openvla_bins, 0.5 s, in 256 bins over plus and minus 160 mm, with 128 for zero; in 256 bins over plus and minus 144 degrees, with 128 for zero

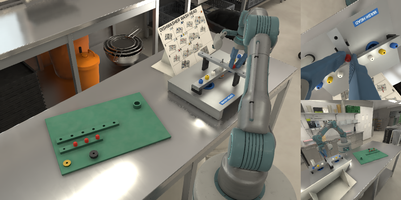R 414 -177 1567, -13 76 63, -99 -11 -7, 16. Base. Camera 1041, 1 -77 -64

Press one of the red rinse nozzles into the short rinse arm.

129 132 128 128 113 116 0 128 128 128
